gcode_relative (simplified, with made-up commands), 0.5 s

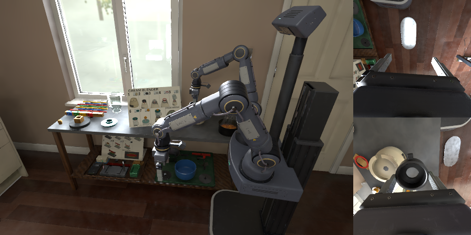R 421 -395 203, 0 0 -100, 1 100 0, 84. L 493 265 159, 0 0 -100, 0 100 0, 110. Base. Camera 300 935 811, 17 -86 -48, -98 -19 0

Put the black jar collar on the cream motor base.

T1 G91 G1 X0.7 Y-89.5 Z-15.0 A0.1 B0.1 C3.9 S74.5
T2 G91 G1 X0.0 Y-0.5 Z0.1
